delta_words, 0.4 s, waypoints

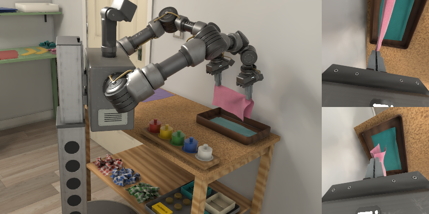R 441 493 1454, 20 97 15, -80 25 -54, 2. L 326 489 1625, 20 97 15, -81 25 -53, 2. Base. Camera 687, 2 36 93, 100 -6 0

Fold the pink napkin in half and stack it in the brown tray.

R right 43 up 1 away 10 tipaway 4 ccw 4 tipright 5 close 2 L right 29 down 1 away 1 tipaway 4 ccw 5 tipright 5 open 2 B500500500
